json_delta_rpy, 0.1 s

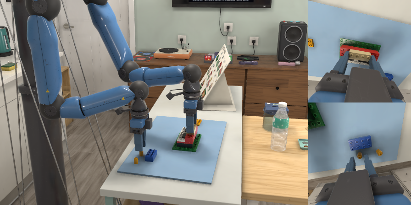R 369 -114 50, 0 0 -100, 0 -100 0, 30. L 540 42 83, 1 0 -100, 1 -100 0, 63. Base. Camera 783 -1385 700, -25 91 -33, 96 26 -2

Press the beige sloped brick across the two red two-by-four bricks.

{"left": {"position": {"x": -0.3, "y": 0.2, "z": 3.1}, "rotation": {"roll": -0.1, "pitch": 0.0, "yaw": 0.0}, "grip": 0.55}}
